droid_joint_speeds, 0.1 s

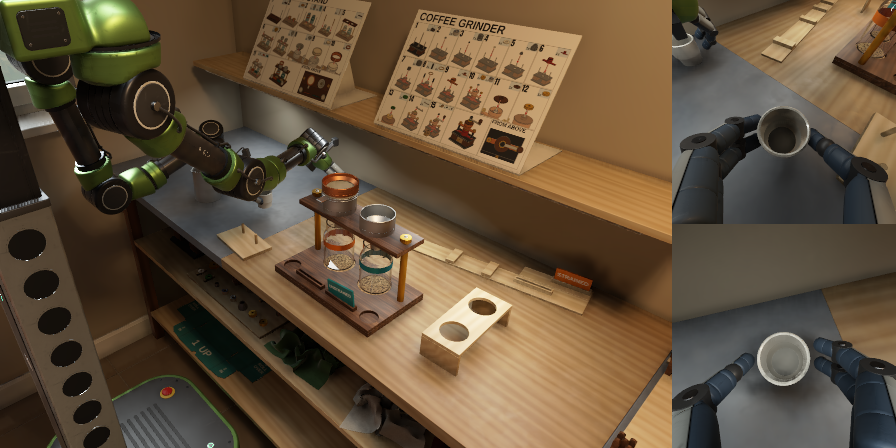R joints -19 40 49 31 -43 89, 811 29 858, 61 -9 -79, -14 -99 0, 65, tips 0 -41 145, 12 40 147, -12 41 147. L joints 2 4 103 64 -110 37, 527 54 888, 44 -63 -64, -82 -58 0, 44, tips 0 31 145, 12 -31 146, -12 -30 147. Torso joints 597. Base. Camera -250 -1098 1623, 58 62 -52, 73 -68 0

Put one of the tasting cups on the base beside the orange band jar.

[0.00, 0.00, 0.00, 0.00, 0.00, 0.00, 0.50, 0.000, 0.018, 0.001, 0.000, -0.021, 0.004, 0.000, -0.021, 0.000, 0.00, 0.00, 0.00, 0.00, 0.00, 0.00, 0.77, 0.000, 0.000, 0.000, 0.000, 0.000, 0.000, 0.000, 0.000, 0.000, 0.000, 0.000, 0.000, 0.00]
